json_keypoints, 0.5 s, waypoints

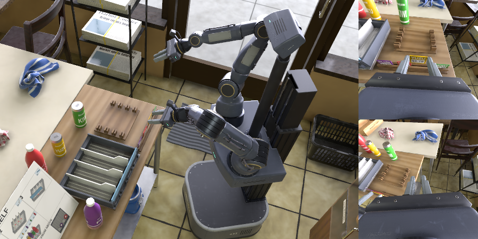R 415 -353 1078, 81 -12 -57, -15 -99 -1, 16. L 462 -116 915, 76 -40 -51, -47 -88 -1, 47. Base. Camera 656 1017 2383, -17 -59 -79, -98 18 8
{"right": {"points": [318.1, -339.2, 1146.5, 418.2, -335.4, 1077.9, 412.7, -371.4, 1077.6]}, "left": {"points": [370.8, -69.0, 977.2, 446.3, -146.1, 915.0, 477.8, -86.9, 915.9]}, "base": [0.0, 0.0, 0.000]}

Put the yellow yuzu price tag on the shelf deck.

{"right": {"points": [318.7, -337.7, 1147.0, 418.7, -334.0, 1078.3, 413.3, -370.0, 1078.0]}, "left": {"points": [416.3, 114.6, 996.1, 494.3, 41.8, 932.9, 523.6, 96.7, 936.7]}, "base": [-0.1, -0.1, 0.000]}
